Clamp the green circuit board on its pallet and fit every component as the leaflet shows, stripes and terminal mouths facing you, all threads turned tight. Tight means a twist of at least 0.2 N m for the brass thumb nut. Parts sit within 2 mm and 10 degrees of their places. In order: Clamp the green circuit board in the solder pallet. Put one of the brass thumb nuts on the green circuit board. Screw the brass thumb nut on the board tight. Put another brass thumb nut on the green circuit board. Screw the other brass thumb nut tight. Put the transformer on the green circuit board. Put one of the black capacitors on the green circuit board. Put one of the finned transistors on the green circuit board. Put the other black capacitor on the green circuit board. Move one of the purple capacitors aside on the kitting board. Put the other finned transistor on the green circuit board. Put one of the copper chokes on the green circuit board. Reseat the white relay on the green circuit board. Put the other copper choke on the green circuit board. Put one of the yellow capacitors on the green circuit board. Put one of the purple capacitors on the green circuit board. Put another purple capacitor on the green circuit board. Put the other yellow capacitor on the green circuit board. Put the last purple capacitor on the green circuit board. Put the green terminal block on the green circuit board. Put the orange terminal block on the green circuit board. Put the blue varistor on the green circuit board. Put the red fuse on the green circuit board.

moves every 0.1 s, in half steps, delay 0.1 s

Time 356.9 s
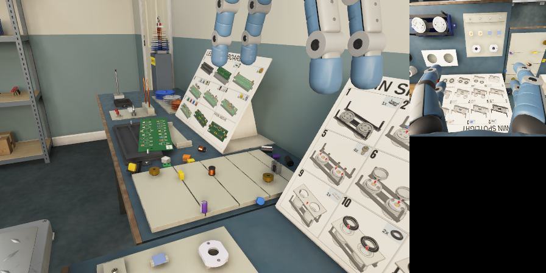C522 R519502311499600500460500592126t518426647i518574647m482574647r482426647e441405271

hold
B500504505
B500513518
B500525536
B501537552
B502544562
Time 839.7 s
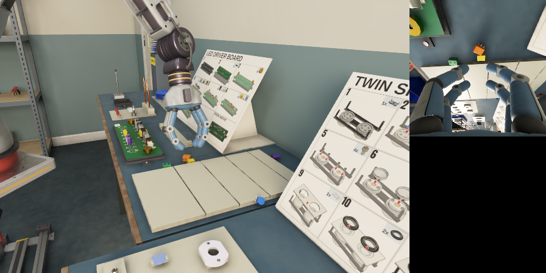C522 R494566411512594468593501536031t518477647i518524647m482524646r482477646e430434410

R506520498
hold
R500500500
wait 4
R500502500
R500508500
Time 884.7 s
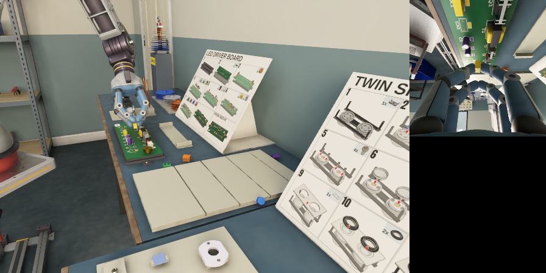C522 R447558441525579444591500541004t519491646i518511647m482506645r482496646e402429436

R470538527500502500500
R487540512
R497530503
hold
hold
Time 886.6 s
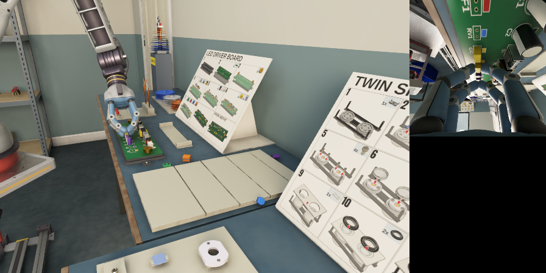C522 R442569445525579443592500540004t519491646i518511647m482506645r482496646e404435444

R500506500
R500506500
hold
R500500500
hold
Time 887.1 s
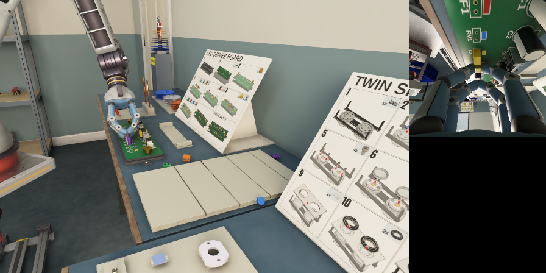C522 R442570445525579443592500540004t518491646i518511647m482506645r482496646e405435445

hold
R500500500
hold
hold
Rt500507497i500488495m500490495r500510495
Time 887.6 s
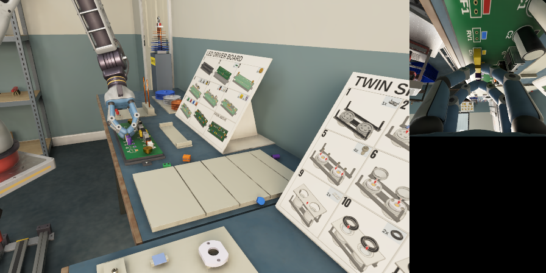C522 R442570445525579443592500540004t519491646i518511647m482506645r482496646e405435445

Rt499500500i500499500m500499500r500501500
Rt500499500i500501500m500501500r500499500
hold
Rt501500499i500500499m500500499r500500499
Rt500499500i500501500m500501500r500499500
Rt500495500i500505500m500505500r500495500
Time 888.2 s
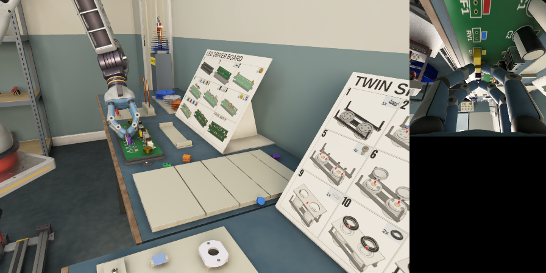C522 R442570445525579443592500540008t519489646i518513647m482508646r482493646e405435445

Rt500493500i500506499m500507500r500491500
Rt500496500i500503499
Rt500499500i500500499m500504501
Ri500499501r500497501
Rm500502501
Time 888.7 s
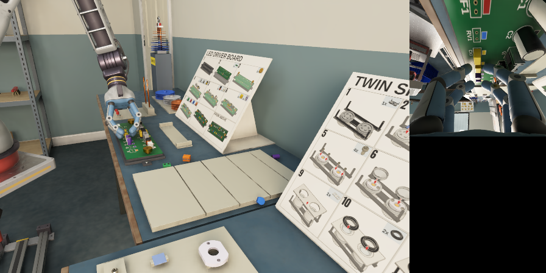C522 R442570445525579443592500540018t519483646i518518646m482515646r482485646e405435445

R500486500m500501500
R502464499i500499500
R521446494
R554442487
R584454480
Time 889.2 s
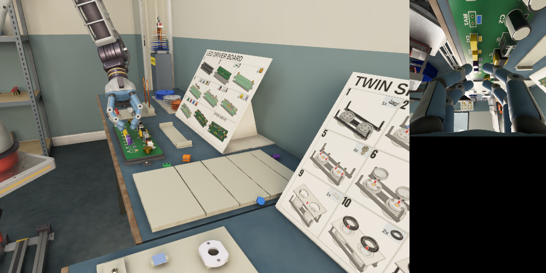C522 R447560444525579444592500540017t519483646i518517647m482516646r482484647e404430437

R602478477
R604496479
R592504480
R574508483
R559512487
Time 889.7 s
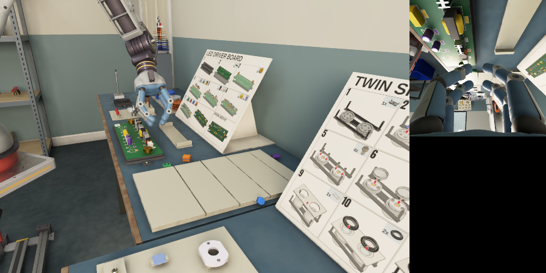C522 R471558439524579443592500540017t519483646i518517647m482516647r482484647e415434433

R537512492
R515506496
hold
R501500502
hold
Rt500497501i500503501m500503501r500497501
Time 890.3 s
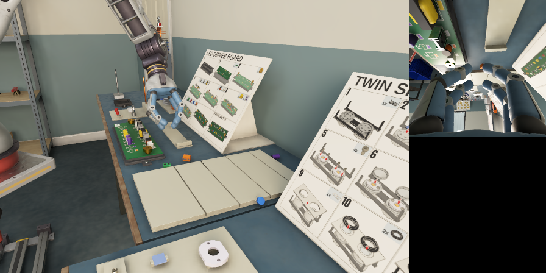C522 R477560438525579443592500540017t519483646i518517647m482516647r482484647e419435434

Rt500484505i500516504m500517504r500483504
Rt500467505i500537504m500537505r500463504
Rt500453500i500548500m500548500r500452500
Rt500460496i500541496m500541496r500459496
Ri500524495r500476495
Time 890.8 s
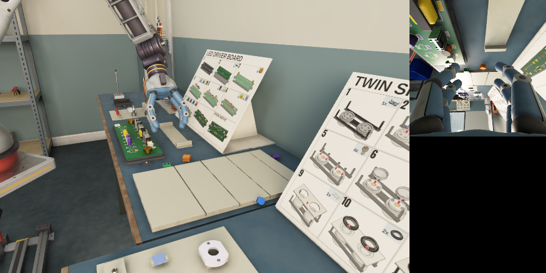C522 R477560438525579443592500540100t519442651i518558651m482558651r482442651e419435434

Rt500490497
hold
Rt500499499m500501499
R510500491t500509499i500497499m500497499r500503499
R527498478t500512500i500494500m500493500r500506500
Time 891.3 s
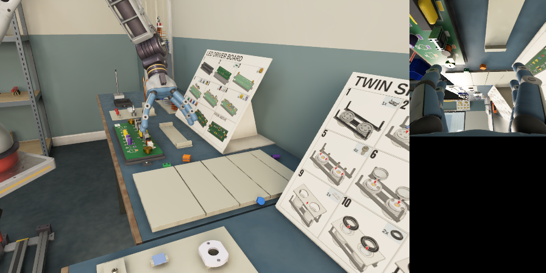C522 R477560438525579443592500540126t519426647i518573647m482573647r482427647e419435433

R549498461500502508500t500512500i500491500m500491500r500509500
R568498447503500518500t500508500i500490500m500490500r500510500
R582498437505496526500t500506500i500490500m500490500r500510500
R585498434509488531500t500504499i500490499m500490499r500510499
R586500436512480534500t500504500i500490500m500490500r500510500
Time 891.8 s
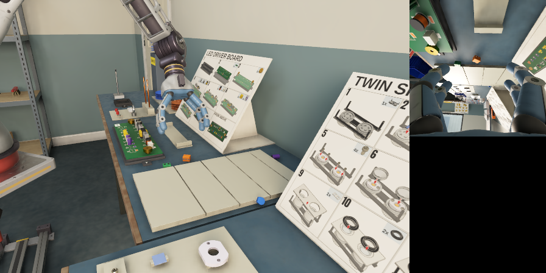C522 R493559426514583446590512542100t519443647i518559647m482559647r482441647e430439424

R581498440514474535500t500505500i500490500m500489500r500511500
R576500445518470532500t500507501i500489499m500489499r500511499
R573502448519466530500t500507500i500489494m500489494r500511494
R571502451520462526500t500508500i500489490m500489490r500511490
R569502451523458523500t500508497i500490487m500490487r500510487
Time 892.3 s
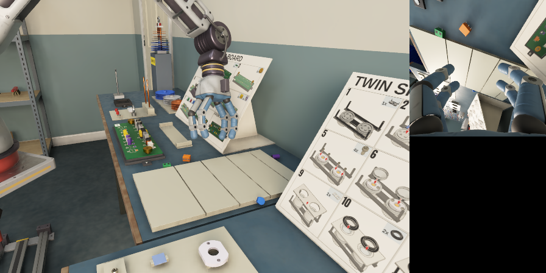C522 R513560412499592461570529566073t519452647i518541643m482541643r482459643e443445412

R567500452524456518500t500508493i500490489m500490489r500510489
R570500453525454514500t500508490i500490494m500490494r500510494
R574502460524452512500t500509488i500490498m500490498r500510498
R581510471525446507500t500509490i500494499m500494499r500506499
R582520497524442504500t500509494i500494499m500494499r500506499
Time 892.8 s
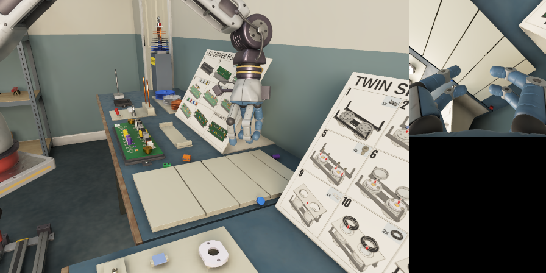C522 R532560401496598481533519593042t519467634i518525631m482525631r482475631e454454400

R578530532523436500500t500507498
R569538559520438498500t500506500r500503500
R558538567515446496500t500505500m500499500
R547534564511460495500t500502500
R539530556505478496500t500503498i500496498m500496498r500504498
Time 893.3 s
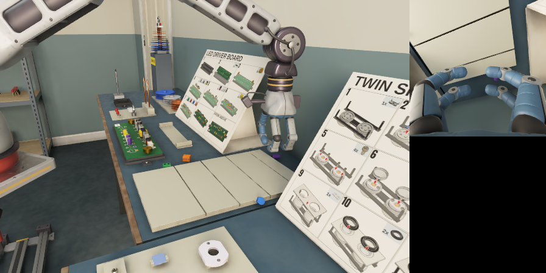C522 R551569412501600499481501598028t519477631i518521630m482521630r482480631e464470402

R533526543t500501500i500499500m500499500r500499500
R524520535t500501500i500498500m500498500r500502500
R517512522t500501501i500502501m500502501r500498501
R507506510
hold
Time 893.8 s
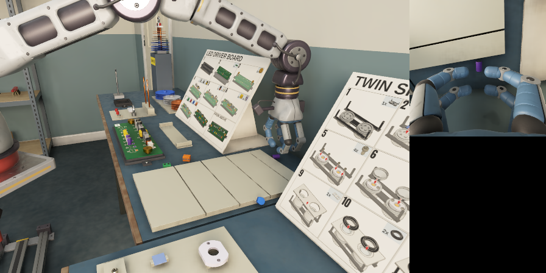C522 R557574422502600500476500597025t519479630i518520630m482519630r482481630e468480406

hold
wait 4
R500502500
R500508500
R500512500
R500512500502502499500
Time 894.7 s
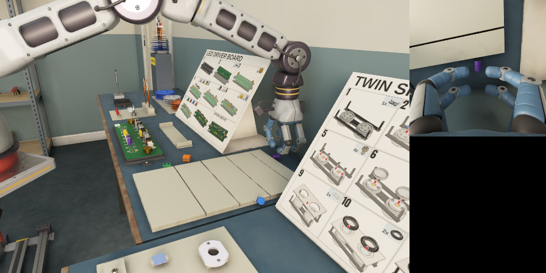C522 R557575422502600500476500597025t519479631i518521630m482521630r482480630e468480406

R500510500
R502512499
R500512500
R500512500
R500510500
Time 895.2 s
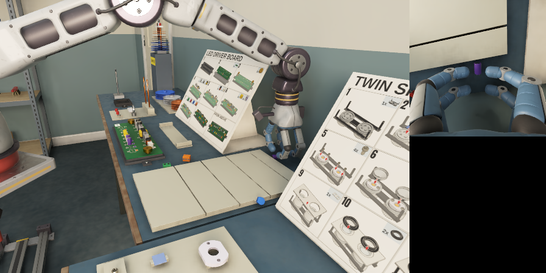C522 R557578422503600501477500597025t519479631i518521630m482521630r482480630e469481406

R500512500
R500510500
R500510500
R500508500
R500506500
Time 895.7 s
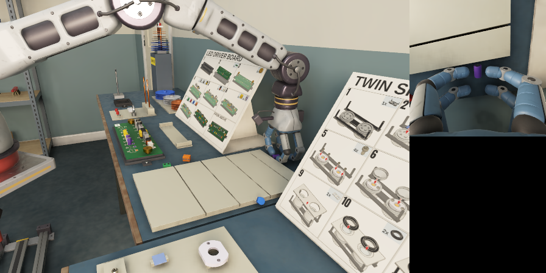C522 R557581422503600501477500597025t519479631i518521630m482521630r482480630e469483406

R500504500
R500504500
R500504500
R500500500
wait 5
Rt500502500i500499500m500499500r500501500
Rt500505500i500495500m500495500r500505500
Rt500505500
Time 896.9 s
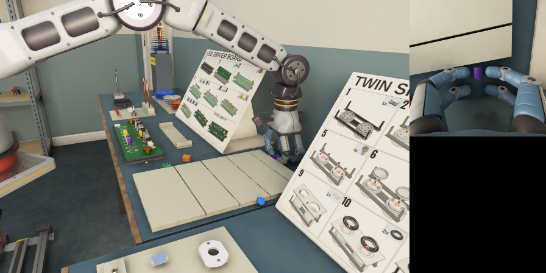C522 R557582422503600501477500597022t519482630i518519630m482519630r482481630e470483406

Rt500504500i500495500m500495500r500505500
Ri500495500m500495500r500505500
Rt500502500i500495500m500495500r500505500
Rt500503500i500495500m500495500r500505500
Rt500503500i500495500m500495500r500505500
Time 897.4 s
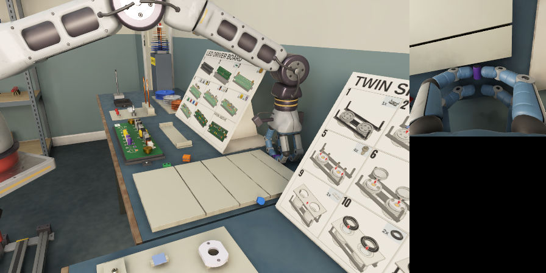C522 R557582422503600501477500597010t519486631i518512631m482512630r482488631e470483406

Rt500498500i500501500m500495500r500505500
Rm500495500r500505500
Rt500501499i500499499m500498500r500502500
Rt500504499i500494498m500498498r500503498
Rt500507497i500490496m500494495r500506495
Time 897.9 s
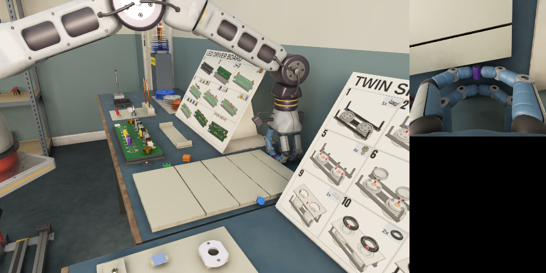C522 R557582422503600501477500597010t519486630i518512630m482507630r482493631e470483406

Rt500508496i500488494m500491494r500509494
hold
R500498500t500508496
R500496500
R500494500
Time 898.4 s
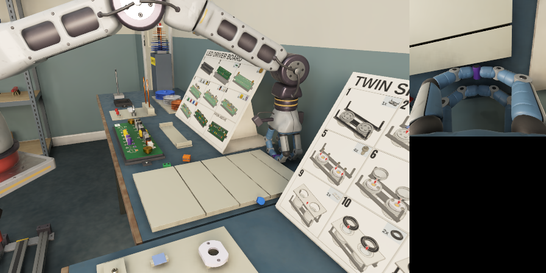C522 R557581422503600501477500597007t519487630i518510630m482506629r482494629e469483406

R500494500
hold
hold
hold
R497478497500502500500
R493460490500508500500
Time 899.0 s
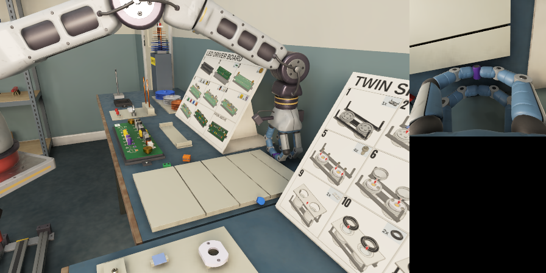C522 R557579422502600501477500597007t519487630i518510630m482506629r482494629e469481406

R481460470500528500500
R467478451500548500500
R460488441502562499500
R459496443502566499500
R462500446500562500500
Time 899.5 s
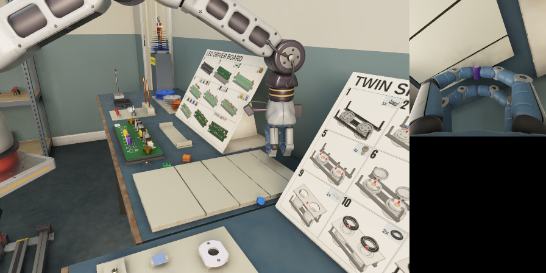C522 R550573411503600501514499599007t519487630i518510630m482506629r482494629e464470401

R464502452500556500500
R467506455501548502500
R470508461501538502500
R474510468501526502500
R480510474500516500500
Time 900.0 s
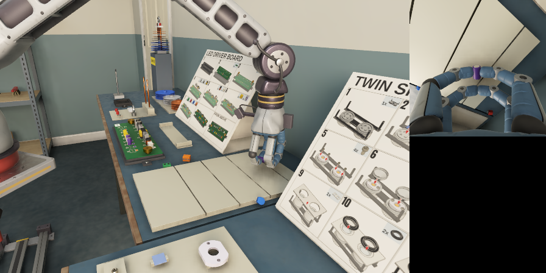C522 R541575398503600499557499582007t519487630i518510630m482506629r482494629e459461394

R488508487
hold
hold
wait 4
R502502499
R504508499501502502500
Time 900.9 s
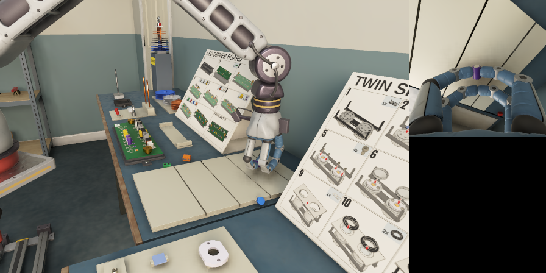C522 R539576397503600499559499581007t519487630i518510630m482506629r482494629e459460394

R504510501
R504510501
R502510499
R500510500
R498506501
